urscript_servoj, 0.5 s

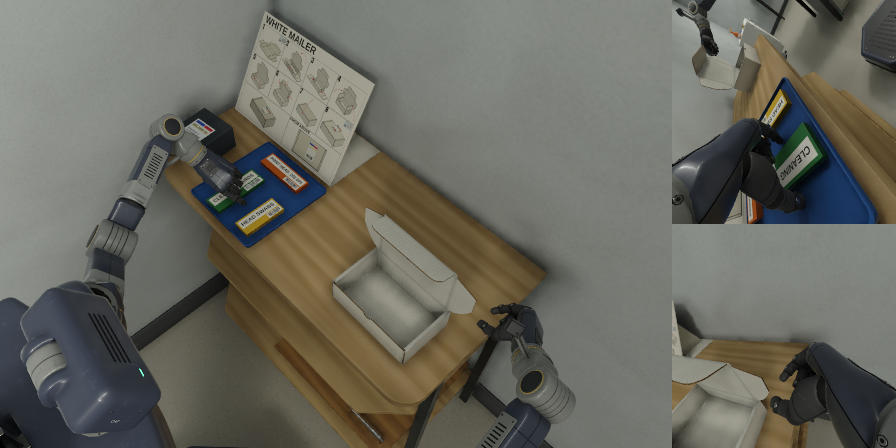R joints 49 83 -62 58 105 -64 19, 660 -246 1027, 1 74 -67, 100 -2 0, 13, tips 15 27 124, 16 67 125, 7 43 74, -10 41 66, -21 39 59. L joints 57 70 -41 43 83 -100 -117, 550 474 868, 41 1 -91, -3 100 0, 54, tips 14 0 125, 15 -94 125, 6 -43 74, -10 -40 66, -21 -39 60. Torso joints 476. Base. Camera 94 -414 2019, 41 43 -80, 73 -68 0
servoj([0.8500, 1.4434, -1.0741, 1.0156, 1.8268, -1.1219, 0.3376]) # right
rq_move(221) # right
set_thumb([0.015, 0.027, 0.124]) # right
set_index([0.016, 0.067, 0.125]) # right
set_middle([0.007, 0.043, 0.074]) # right
set_ring([-0.010, 0.041, 0.066]) # right
set_little([-0.021, 0.039, 0.059]) # right
servoj([1.0015, 1.2213, -0.7080, 0.7466, 1.4474, -1.7428, -2.0491]) # left
rq_move(112) # left
set_thumb([0.014, 0.000, 0.125]) # left
set_index([0.015, -0.094, 0.125]) # left
set_middle([0.006, -0.043, 0.074]) # left
set_ring([-0.010, -0.040, 0.066]) # left
set_little([-0.021, -0.039, 0.060]) # left
set_torso([0.476])
set_base([0.000, 0.000, 0.0000])

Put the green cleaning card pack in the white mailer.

servoj([0.8480, 1.4439, -1.0744, 1.0132, 1.8267, -1.1219, 0.3374]) # right
set_thumb([0.015, 0.028, 0.124]) # right
set_index([0.015, 0.067, 0.125]) # right
set_ring([-0.010, 0.041, 0.065]) # right
set_little([-0.021, 0.039, 0.060]) # right
servoj([1.0000, 1.2218, -0.7085, 0.7426, 1.4462, -1.7422, -2.0503]) # left
rq_move(201) # left
set_thumb([0.015, -0.016, 0.125]) # left
set_index([0.016, -0.077, 0.126]) # left
set_middle([0.006, -0.043, 0.070]) # left
set_ring([-0.010, -0.040, 0.061]) # left
set_little([-0.020, -0.039, 0.056]) # left
set_base([0.000, 0.000, 0.0001])
